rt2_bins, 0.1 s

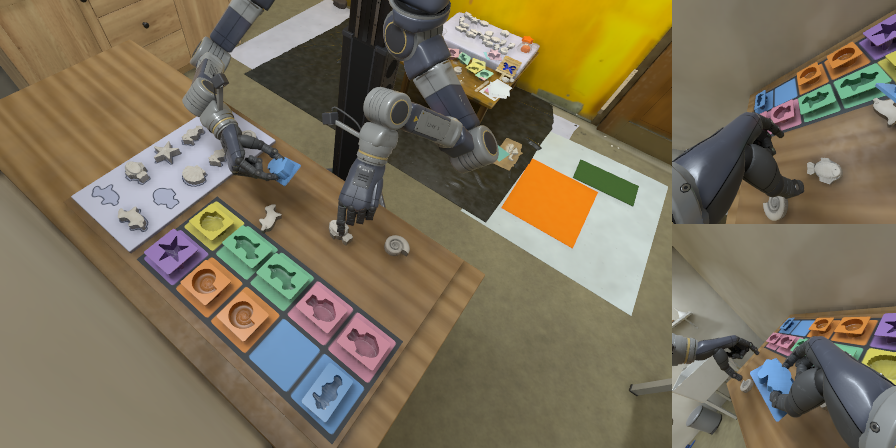R 457 133 162, -44 83 -34, 89 46 -3, 22, tips 15 21 124, 15 71 125, 7 45 63, -10 42 56, -22 42 51. L 436 326 135, 0 0 -100, -95 -30 0, 50, tips 15 -2 125, 15 -91 126, 7 -43 74, -10 -40 66, -22 -39 60. Base. Camera 820 542 783, -45 -29 -84, -62 78 6

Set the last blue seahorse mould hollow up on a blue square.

0 138 127 134 140 136 124 237 128 128 128 128 128 128 128 128 128 128 128 128 128 128 128 128 128 128 128 128 128 122 128 128 128 128 128 128 128 128 128 128 128 128 128 128 128 128 128 128
